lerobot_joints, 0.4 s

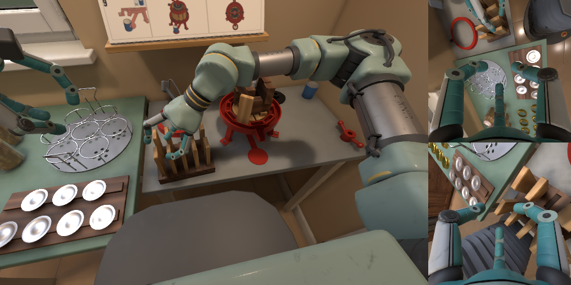R joints 97 28 -93 117 -95 56 -21, 404 65 166, -4 64 -77, 5 -77 -64, 57, tips 0 -37 147, 31 19 147, -32 18 147. L joints 120 56 -75 125 -100 116 -129, 366 205 328, 21 -24 -95, -96 -25 -15, 48, tips 0 32 146, 28 -16 147, -28 -16 147. Torso joints 253. Base. Head -11 51. Camera 100 -14 523, 61 -12 -78, -19 -98 0
{"right_j1.pos": 97.2, "right_j2.pos": 28.4, "right_j3.pos": -93.1, "right_j4.pos": 117.4, "right_j5.pos": -95.1, "right_j6.pos": 55.7, "right_j7.pos": -21.3, "right_grip.pos": 40, "right_thumb_x.pos": 0.0, "right_thumb_y.pos": -36.7, "right_thumb_z.pos": 146.8, "right_index_x.pos": 31.4, "right_index_y.pos": 18.6, "right_index_z.pos": 146.5, "right_middle_x.pos": -31.8, "right_middle_y.pos": 18.2, "right_middle_z.pos": 147.1, "left_j1.pos": 119.5, "left_j2.pos": 56.1, "left_j3.pos": -74.9, "left_j4.pos": 124.5, "left_j5.pos": -99.6, "left_j6.pos": 115.6, "left_j7.pos": -128.9, "left_grip.pos": 34, "left_thumb_x.pos": 0.0, "left_thumb_y.pos": 31.9, "left_thumb_z.pos": 146.1, "left_index_x.pos": 27.9, "left_index_y.pos": -16.0, "left_index_z.pos": 146.8, "left_middle_x.pos": -27.6, "left_middle_y.pos": -16.3, "left_middle_z.pos": 146.6, "t1.pos": 253.0, "forward.pos": 0.0, "left.pos": 0.0, "turn_left.pos": 0.0, "pan.pos": -11.2, "tilt.pos": 51.1}

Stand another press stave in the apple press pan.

{"right_j1.pos": 94.2, "right_j2.pos": 28.7, "right_j3.pos": -94.8, "right_j4.pos": 117.8, "right_j5.pos": -98.2, "right_j6.pos": 53.5, "right_j7.pos": -20.6, "right_grip.pos": 40, "right_thumb_x.pos": 0.0, "right_thumb_y.pos": -36.8, "right_thumb_z.pos": 146.8, "right_index_x.pos": 31.3, "right_index_y.pos": 18.6, "right_index_z.pos": 146.6, "right_middle_x.pos": -31.6, "right_middle_y.pos": 18.2, "right_middle_z.pos": 147.1, "left_j1.pos": 119.5, "left_j2.pos": 56.1, "left_j3.pos": -74.9, "left_j4.pos": 124.6, "left_j5.pos": -99.6, "left_j6.pos": 115.6, "left_j7.pos": -128.9, "left_grip.pos": 33, "left_thumb_x.pos": 0.0, "left_thumb_y.pos": 31.7, "left_thumb_z.pos": 145.9, "left_index_x.pos": 27.8, "left_index_y.pos": -15.9, "left_index_z.pos": 146.9, "left_middle_x.pos": -28.0, "left_middle_y.pos": -15.8, "left_middle_z.pos": 146.1, "t1.pos": 253.0, "forward.pos": 0.0, "left.pos": 0.1, "turn_left.pos": 0.0, "pan.pos": -11.1, "tilt.pos": 51.1}
